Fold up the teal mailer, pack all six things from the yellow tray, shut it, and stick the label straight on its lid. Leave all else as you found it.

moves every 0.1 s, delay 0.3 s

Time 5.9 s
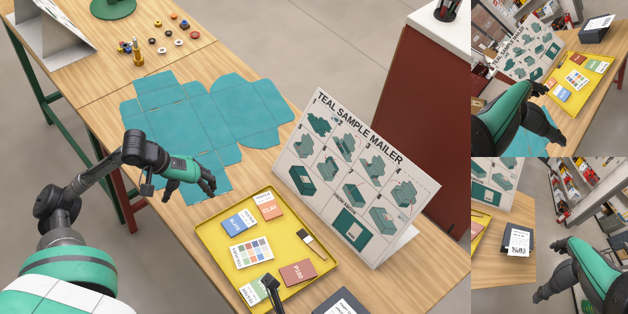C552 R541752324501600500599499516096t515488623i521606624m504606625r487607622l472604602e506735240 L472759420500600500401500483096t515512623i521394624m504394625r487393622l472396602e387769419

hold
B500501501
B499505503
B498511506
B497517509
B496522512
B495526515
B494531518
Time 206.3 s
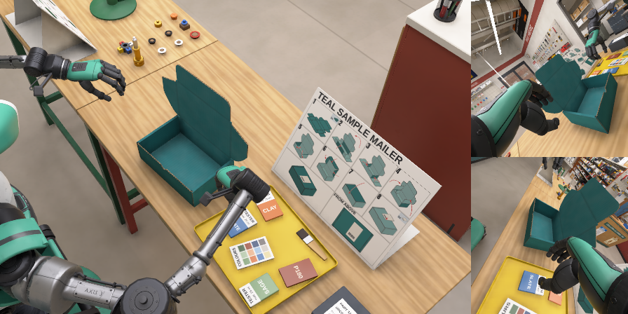C552 R496770426498600502463497593047t515516625i521578625m504577625r488578621l473580609e459733339 L414752504557582499418557502037t515479624i521427625m504427625r488427621l473425609e283736511

hold
B501498502
B506489509
B514476520
B521466530
B523463533
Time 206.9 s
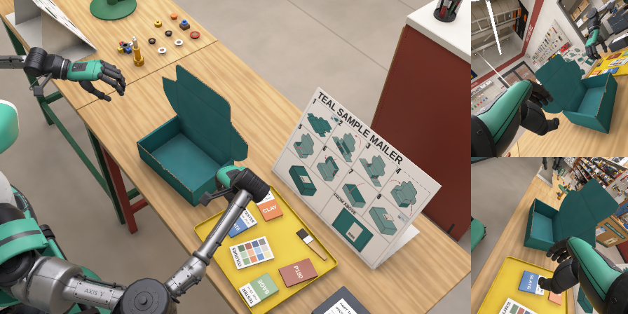C552 R496769426498600502463498593047t515516625i521578625m504577625r488578621l473580609e461733339 L413752504557582499418557501037t515479624i521427625m504427625r488427621l473425609e284736509

B520467528
B512479518
hold
hold
hold
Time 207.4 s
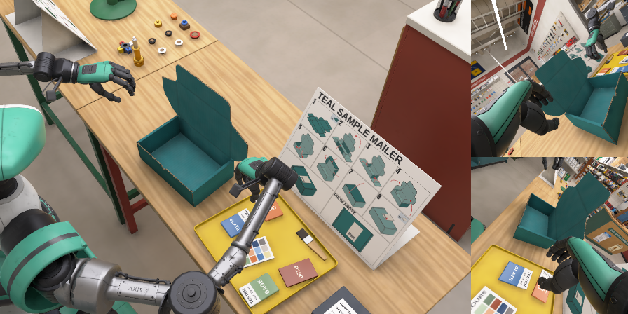C552 R512770434497600502454497589047t515516625i521578625m504577625r488578621l473580609e484733344 L422752504556583505418556493037t515479624i521427625m504427625r488427621l473425609e291736497

hold
hold
R502501499
hold
hold
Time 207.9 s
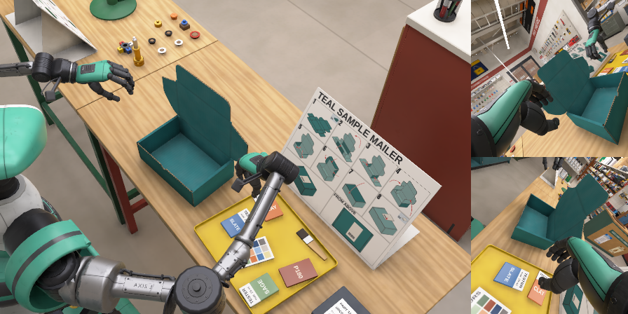C552 R511769435498600502453498588047t515516625i521578625m504577625r488578621l473580609e484733344 L421752504557582505418557493037t515479624i521427625m504427625r488427621l473425609e291736496

hold
hold
hold
hold
hold
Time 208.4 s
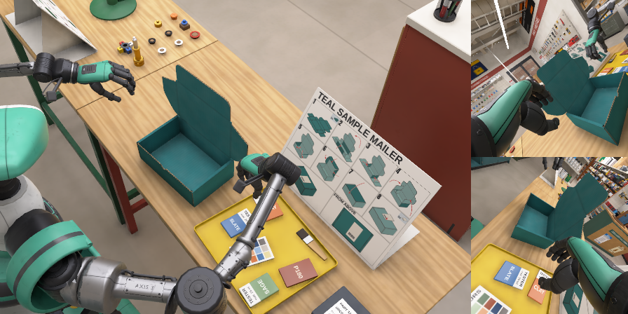C552 R511769435498600502453498588047t515516625i521578625m504577625r488578621l473580609e484733344 L421752504557582505418557493037t515479624i521427625m504427625r488427621l473425609e291736496

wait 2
Ri500501500
Rt499495501i500507502m501504501r500497499l500499500
Rt499485501i501515502m501512501r500479490l502488499
Rt500478500i502523500m502522501r501465472l504470488
Rt500478498i502521497m502524499r502467454l506461467
Rt501485497m502518499r502482456l504471457
Rt500493498r501496474l502489467
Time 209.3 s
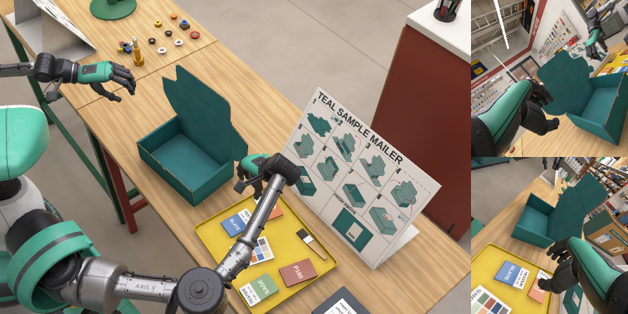C552 R511769435498600502453497588065t515507626i522589627m504585626r488565616l474573609e484733344 L421752504557582505418557493037t515479624i521427625m504427625r488427621l473425609e291736496

Rr500500490l500499481
Rr500501497
Rr500500498
R500501492500501500500t500509501i501496500m500495499l501500498
R500505474500504500500i501496500m500490499
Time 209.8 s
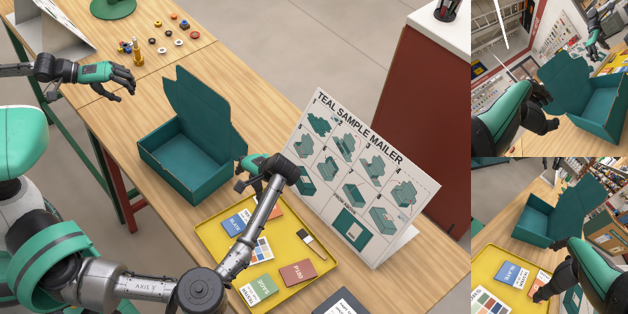C552 R511769435498600502453497588096t515488623i523604625m507607626r490540568l478539562e484733344 L421752504557582505418557493037t515479624i521427625m504427625r488427621l473425609e291736496

R500508457500506500500t500508501i500497500m500489500
R500509451500507499500t500504500i500501499m500494500
R500511451500507499500i500503498m500497500
R500514454500507500500
R500521461499506501500t500505500i500506498m500497500
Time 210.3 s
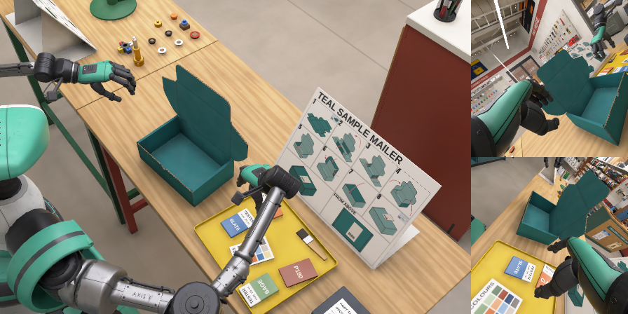C552 R511772423499600502459498591084t515497624i523596627m507597625r490540566l479539560e479735329 L421752504557582505418557493037t515479624i521427625m504427625r488427621l473425609e291736496

R500534475t500500501i501508498m500500501
R500537489500501500500t500499500i501504498
R500522497t500498500m500501500
R500506500i500499499
Ri500497500
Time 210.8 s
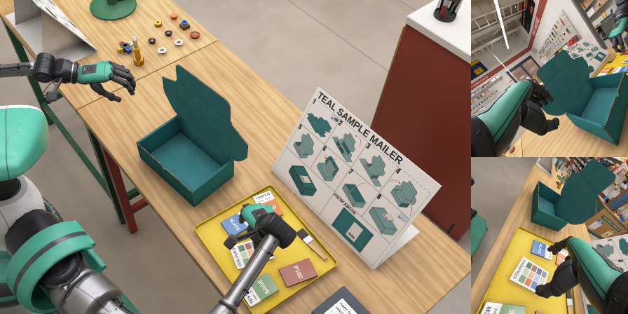C552 R511785403499600502468498595081t515500625i523599626m507594626r490540566l479539560e471738315 L421752504557582505418557493037t515479624i521427625m504427625r488427621l473425609e290736496

Rt500503500i500499500m500499500
R501506499t500499500i500497500m499500500
R503522498500501500500t500499500i500498500m500501500
R503531497m500501500
R502524498
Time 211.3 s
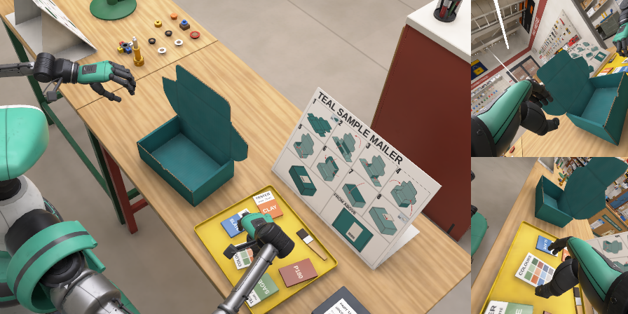C552 R511788403500600502468498595080t515500624i524597626m507594625r490540566l479539560e471738315 L421752504557582505418557493037t515479624i521427625m504427625r488427621l473425609e291736496

R501513499
R500508500
R499507500
hold
hold
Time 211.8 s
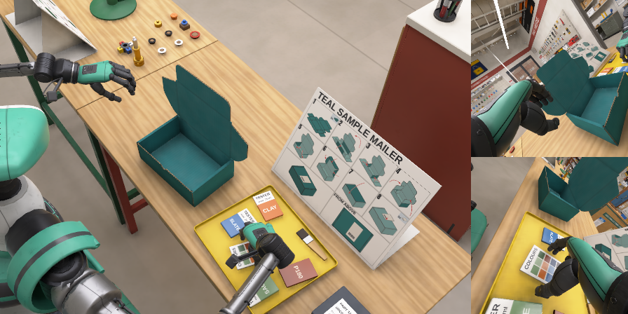C552 R512799402499600502469498595082t515498624i524595626m506595625r490540566l479539560e472740316 L421752504557582505418557493037t515479624i521427625m504427625r488427621l473425609e291736496

R500501500
R500502500
R500503499t500501500
R500504499
hold
Rm500499500
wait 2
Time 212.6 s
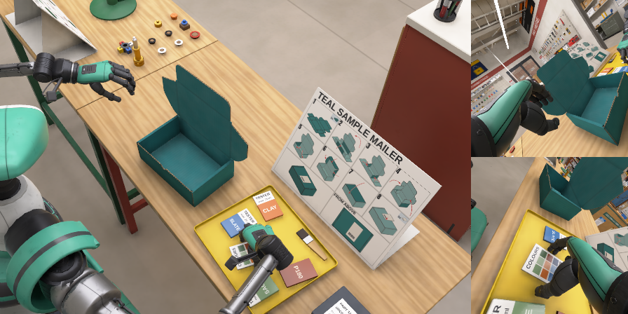C552 R512801402500600502469498595082t515498624i524595626m506595625r490540566l479539560e472740316 L421752504557582505418557493037t515479624i521427625m504427625r488427621l473425609e291736496

Rt500507500i500495500m500494500
Rt500512500i500490500m500489500
Rt500513500i500489500m500488500
Rt500514501i500489500m500488501
Rt500514501i500489500m500488501
Rt500504501i499500500m500499500
Rt501509500i499500499m500499499r500500499l500500499
Rt501510500i499500500m500499499r500500497l500500498
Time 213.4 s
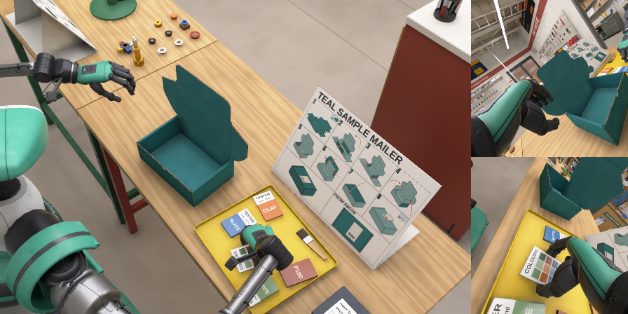C552 R512801402500600502469498595066t515503624i524584626m506585625r490540566l479539560e472740316 L421752504557582505418557493037t515479624i521427625m504427625r488427621l473425609e291736496

Rt501510500i500497500l500500497
Rm500496499r500500497
R500503500i500496500m500496500r500501497l501501498
R500501500l501501498
R500499500
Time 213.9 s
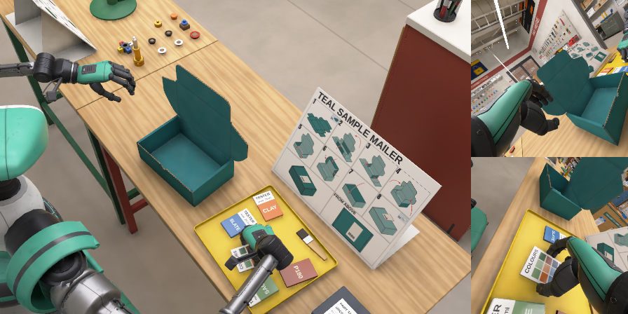C552 R512801402500600501469499595066t515504624i524585626m506585625r490540563l479539557e472740316 L421752504557582505418557493037t515479624i521427625m504427625r488427621l473425609e291736496

R500497500
R500497500
hold
Rt500508500i500496500m500496500r500501499l500500499
R500500500t500509500i500496500m500495500
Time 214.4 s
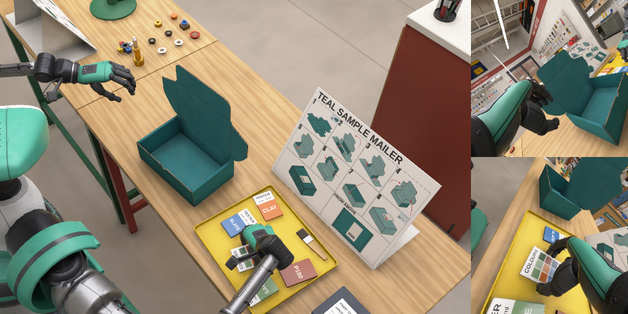C552 R512800402500600502469498595061t515507624i523583626m506584625r490541561l479540555e472740315 L421752504557582505418557493037t515479624i521427625m504427625r488427621l473425609e291736496

Rt500510499i500495499m500495499r500501498l500501498
Rm500494499r500501498
Rt501509499i500497499r500501498l500501498
Rr500501498l500501498
R500497500r499501498
R500489500
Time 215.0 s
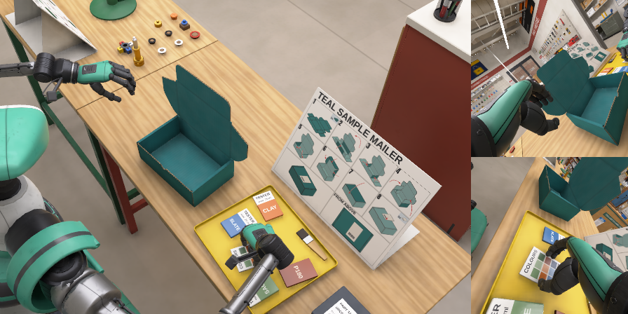C552 R512800402500600502469498595052t515513624i524579625m507582625r490542558l479541553e471740315 L421752504557582505418557493037t515479624i521427625m504427625r488427621l473425609e291736496

R500481500
R499476500
R499480500
R500490500
hold
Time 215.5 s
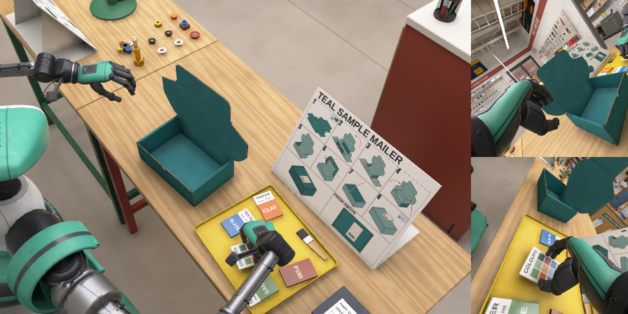C552 R512793402500600502469498595052t515513624i524579625m507581625r489543557l478542551e471739315 L421752504557582505418557493037t515479624i521427625m504427625r488427621l473425609e291736496

hold
hold
hold
R497480506500498500500
R494462515500495500500
R487465529500490500500e515493522
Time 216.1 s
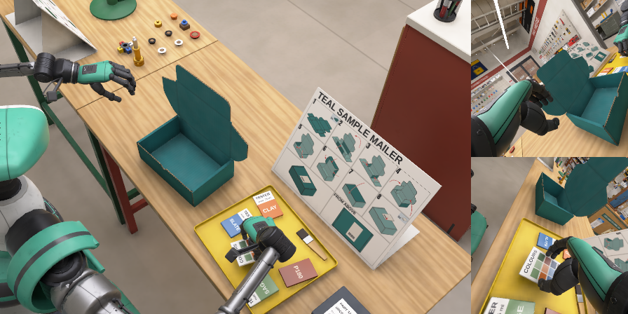C552 R512790402500600502469498595052t515513624i524579625m507581625r489543557l478542551e471739315 L421752504557582505418557493037t515479624i521427625m504427625r488427621l473425609e291736496

R482479541499485500500e519491532
R480486548499483500500e521493541
R479489549500483500500
R477490548501484500500
R475491546501485500500
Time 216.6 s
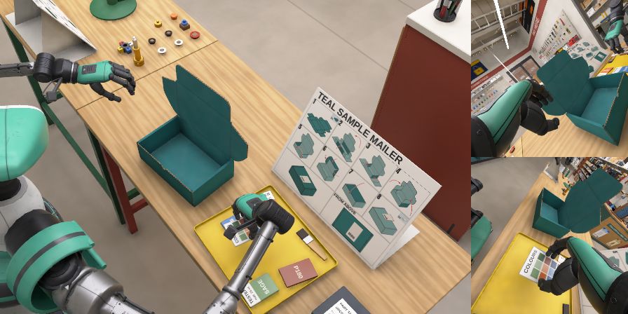C552 R506777416499600501453499588052t515513624i524579625m507581625r489543557l478542551e479736328 L421752504557582505418557493037t515479624i521427625m504427625r488427621l473425609e291736496

R472493545500489500500
R469496544500493500500e505495536
R466499542e503494532
R465500539501499500500e501496528
R464502538e500497529
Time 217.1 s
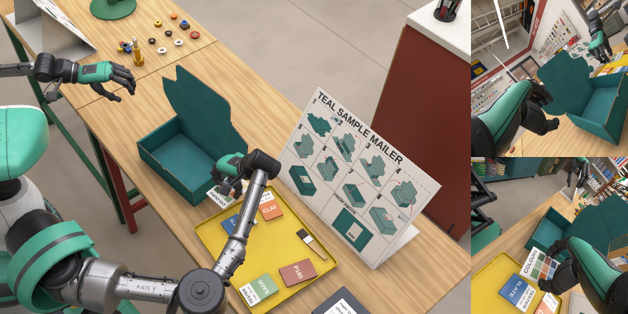C552 R493773442499600501432499573052t515513624i524579625m507581625r489543557l478542551e485734350 L421752504557582505418557493037t515479624i521427625m504427625r488427621l473425609e290736496

R463501539
R463502539500500500500
R464501539
R464503539e493498536
R465507537e491497535
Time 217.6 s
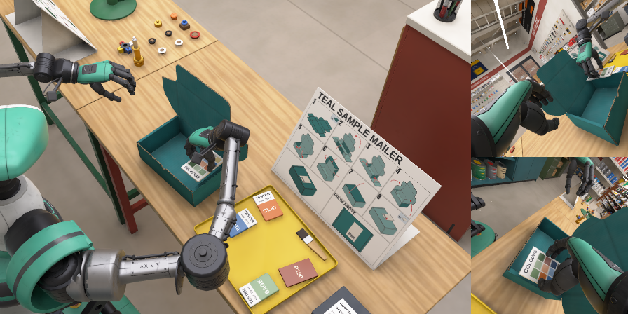C552 R474773463499600501430498572052t515513624i524579625m507581625r489543557l478542551e485732368 L421752504557582505418557493037t515479624i521427625m504427625r488427621l473425609e290736496

R473521530
R482535521
R491548512
R497549506e497520507
R499535502
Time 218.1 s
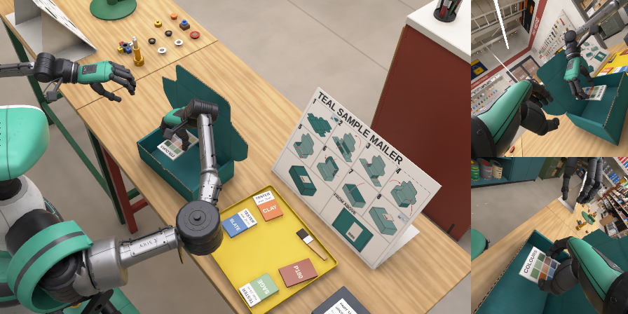C552 R457780482498600500430499571052t515513624i524579625m507581625r489543557l478542551e481735385 L421752504557582505418557493037t515479624i521427625m504427625r488427621l473425609e291736496

R500518500
R500510499
R500508499i500497500r500500499
R500505499t500504500i500501500m500499499r500499501l501499501
Rt500494501i500509501m500506500r500498504l501498505
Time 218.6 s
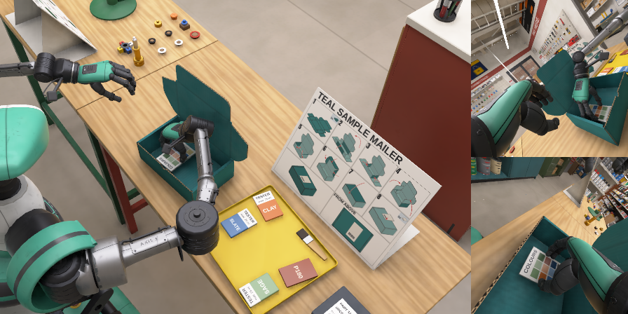C552 R455798485498600501430498572052t515513624i524579625m507581625r489543557l478542551e480742387 L421752504557582505418557493037t515479624i521427625m504427625r488427621l473425609e290736496

Rt500488501i500513501m500511500r500498508l500499505
R500500500t500486500i500513500m500511500r500499505l500499504
Rt500488499
Rt500495499r500500502l500500502
Rt500499500l500500502
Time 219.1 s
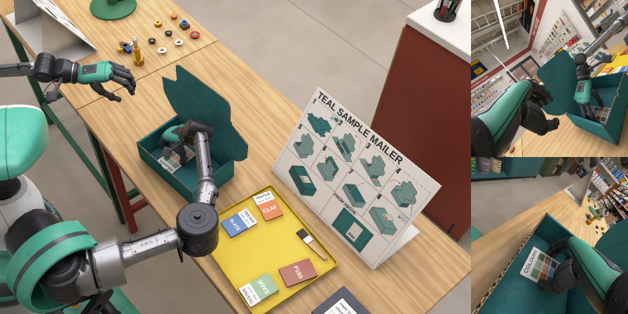C552 R455800485498600501430498572068t515506625i524589626m507589626r490540562l478540556e480742387 L421752504557582505418557493037t515479624i521427625m504427625r488427621l473425609e290736496

Rt500501500
Rr500500502
Rt500501500l501500501
hold
Rl501499501
hold
R500497500
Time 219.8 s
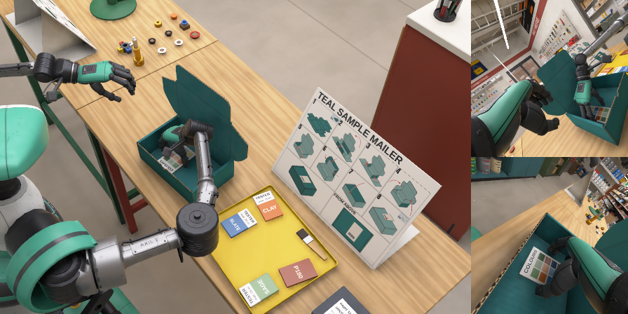C552 R455800485498600501430498572078t515500624i524594625m507593625r490540566l479540559e480743387 L421752504557582505418557493037t515479624i521427625m504427625r488427621l473425609e290736496

R500483500
R500470500
R500476500
hold
R500499500
hold
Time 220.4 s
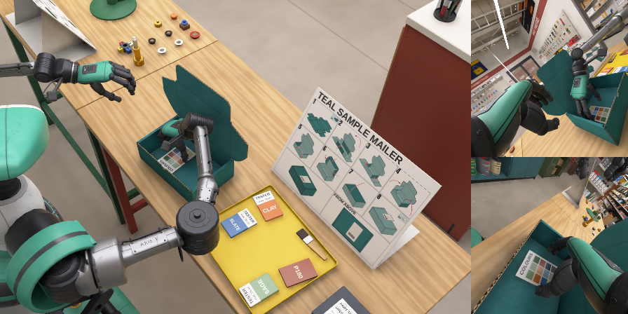C552 R455791485498600501430498572078t515500624i524594625m507593625r490540566l479539560e480739386 L421752504557582505418557493037t515479624i521427625m504427625r488427621l473425609e290736496

R500496500t500503500i500496500m500497500
R500477500i500497500m500498500e500487500
R502459497t500514501i500493501m499493500r500500498l500500498e501479497
R511460486t500503500i500498500m500497500r501500500l500501500
R521472473t500509500i500494500m500495500r500500499l500500499
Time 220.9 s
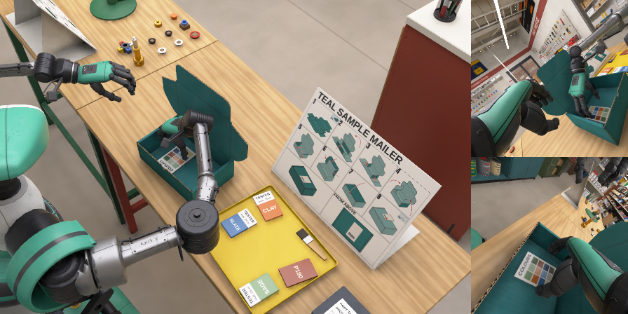C552 R455787485498600501430498572074t515502624i524591625m507591625r490540566l479539560e480737386 L421752504557582505418557493037t515479624i521427625m504427625r488427621l473425609e291736496

R530484464500500500500t500496499i500501499m500501500r500500501l500500501
R533492460i500501500e509498462
R534496459i500503500e507498461
R534496459
R534497459
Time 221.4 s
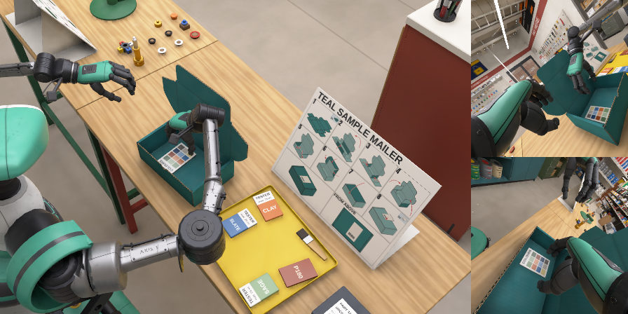C552 R467774471499600502430498572066t515507624i524588625m506588625r490540566l478539559e484732372 L421752504557582505418557493037t515479624i521427625m504427625r488427621l473425609e290736496

R535496459
R534497458
R533497457e498501469
R530499455499502500500e496498467
R527500454499503500500
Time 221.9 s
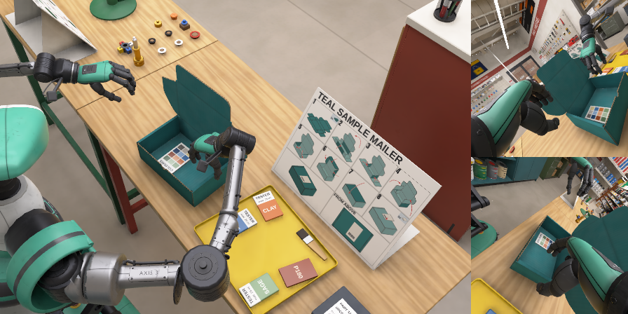C552 R485772448499600502430498572069t515505624i524589625m506589625r490540566l478539559e485734353 L421752504557582505418557493037t515479624i521427625m504427625r488427621l473425609e290736496

R523501452500504500500
R521503451500505500500
R519504450499505500500
R518505450499505500500
R518504450499505501500
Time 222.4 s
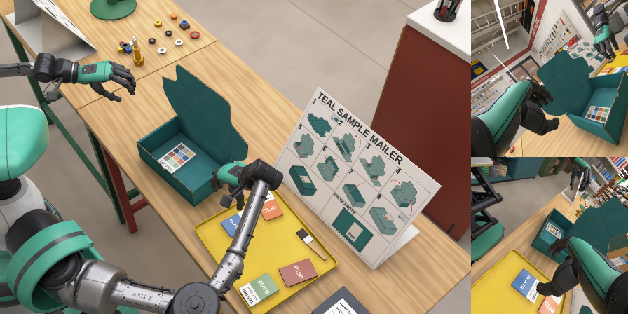C552 R499772423499600502435498576069t515505624i524589625m506589625r490540566l478539559e481735333 L421752504557582505418557493037t515479624i521427625m504427625r488427621l473425609e291736496

R518504450500505501500
R518505450500506500500
R518505450499506500500
R518507451499505500500
R517512454499505500500
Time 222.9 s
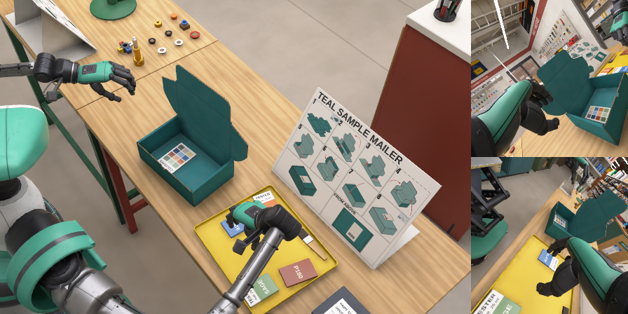C552 R508775396499600502443498582069t515505624i524589625m506589625r490540566l478539559e472737315 L421752504557582505418557493037t515479624i521427625m504427625r488427621l473425609e291736496

R512527467
R506538483500502500500
R502529494
hold
hold
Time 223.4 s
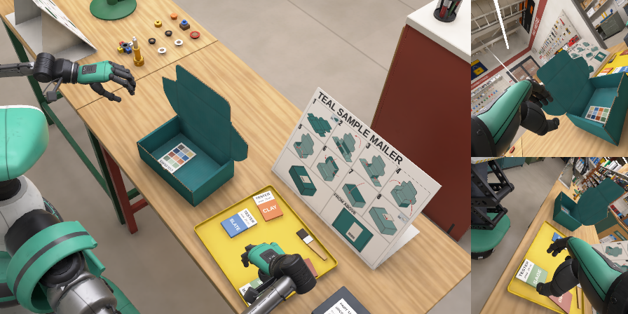C552 R515786376499600502449498586069t515505624i524589625m506589625r490540566l478539559e465738308 L421752504557582505418557493037t515479624i521427625m504427625r488427621l473425609e290736496

hold
hold
R501517502
R502533504
R502529503
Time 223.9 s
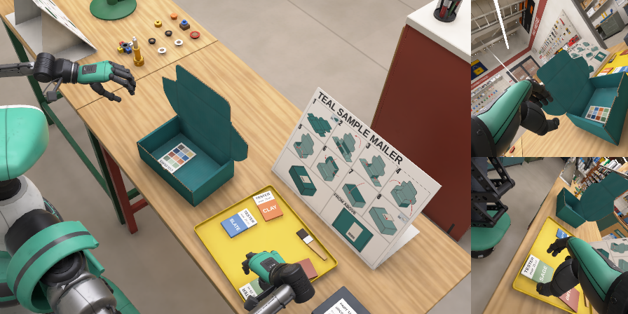C552 R515789375499600502449498586069t515505624i524589625m506589625r490540566l478539559e465738307 L421752504557582505418557493037t515479624i521427625m504427625r488427621l473425609e291736496

R501515502
R499509501
R499507500
R500504499
hold
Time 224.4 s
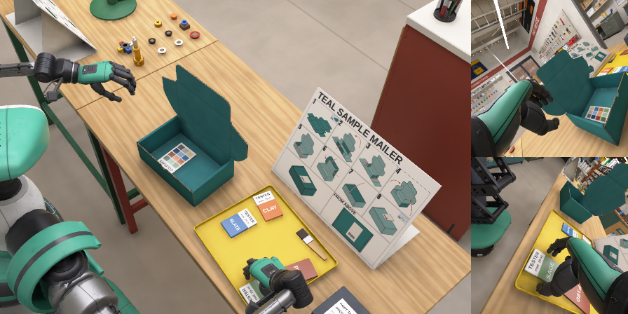C552 R516800377499600502449498586069t515505624i524589625m506589625r490540566l478539559e467739309 L421752504557582505418557493037t515479624i521427625m504427625r488427621l473425609e291736496

hold
Rt500507500i500494500m500494500
Rt500513500i500488500m500489500
Rt500514500i500488500m500488500
Rt500513500i500490500m500490500
Rt500502500i499500500m500501500
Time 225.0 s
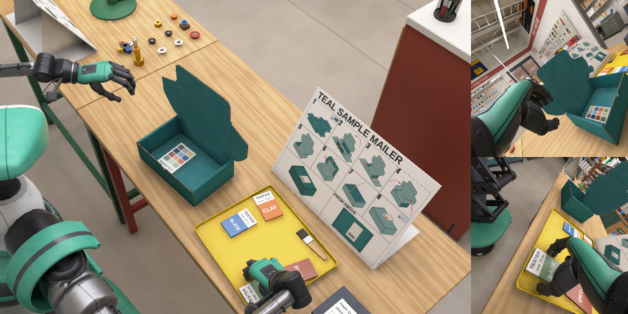C552 R516801377500600501449499586062t515507624i524583625m506584625r490540566l478539560e467739309 L421752504557582505418557493037t515479624i521427625m504427625r488427621l473425609e291736496

Rt501508500i500498500m500499499r500500499l501500499
Rt501514499i499496499m500497498r500500497l501500497
Rt501517499i500494499m500494499
Rr500500497
Rt501517498i500493499m500493499r500500497l501500498
Rt501517499l501500498
